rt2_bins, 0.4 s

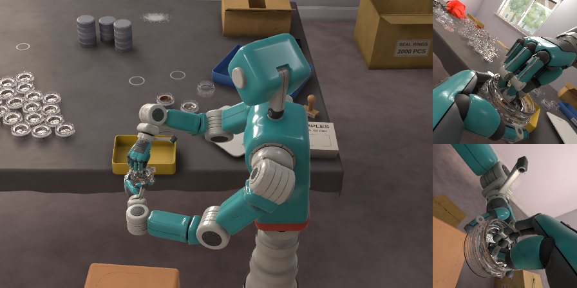R 382 -69 132, 3 17 -98, 31 94 18, 2, tips 10 25 82, 16 38 83, 4 35 81, -7 27 43, -14 26 39. L 377 -73 127, -42 -91 0, -91 42 3, 57, tips 3 1 81, 12 -68 82, 1 -64 84, -8 -59 80, -18 -59 72. Camera 132 1244 1311, 3 -78 -63, -100 -7 4

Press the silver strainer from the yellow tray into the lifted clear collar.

0 128 128 128 128 128 128 233 128 128 128 128 128 128 128 129 129 128 128 128 128 128 128 128 128 128 128 128 128 86 126 126 127 128 129 128 128 126 128 128 128 128 128 128 128
